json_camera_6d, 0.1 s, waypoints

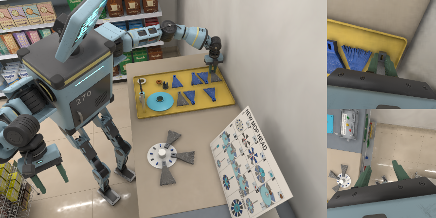R -346 236 789, 22 85 47, -86 40 -32, 60. L 327 -254 1667, 5 69 73, 99 -14 7, 19. Base. Camera 1073, -5 -69 -73
{"right": {"position": [-0.346, 0.236, 0.789], "rotation": [0.457, 0.336, -0.824, -0.862, 0.396, -0.316], "gripper": 0.060}, "left": {"position": [0.327, -0.254, 1.667], "rotation": [-0.151, -0.714, 0.684, 0.987, -0.142, 0.069], "gripper": 0.019}, "base": [0.000, 0.000, 0.000]}

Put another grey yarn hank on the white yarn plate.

{"right": {"position": [-0.347, 0.236, 0.789], "rotation": [0.458, 0.340, -0.821, -0.862, 0.395, -0.317], "gripper": 0.060}, "left": {"position": [0.315, -0.274, 1.632], "rotation": [-0.067, -0.724, 0.687, 0.997, -0.081, 0.011], "gripper": 0.012}, "base": [-0.001, 0.000, 0.000]}
